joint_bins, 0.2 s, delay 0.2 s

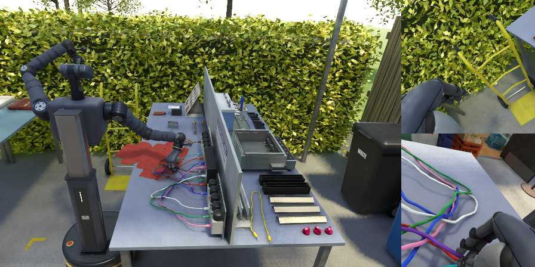R joints 36 24 111 103 99 94 -88, -59 -587 80, -15 -16 -97, -72 69 0, 0, tips 15 39 125, 25 51 125, 5 52 126, -9 40 59, -21 40 53. L joints 129 33 -82 85 91 -99 52, 530 142 589, 0 0 -100, -100 0 0, 96, tips 15 12 123, 21 -106 124, 4 -106 125, -13 -107 122, -28 -104 102. Torso joints 761. Base. Camera -1493 -630 1081, 89 -7 -45, -6 -100 4

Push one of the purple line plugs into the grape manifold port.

134 122 120 141 120 133 124 0 128 128 128 128 128 128 128 128 128 127 129 128 128 129 127 128 128 128 128 128 128 128 255 128 128 128 128 128 128 128 128 128 128 128 128 128 128 128 128 128 128 128
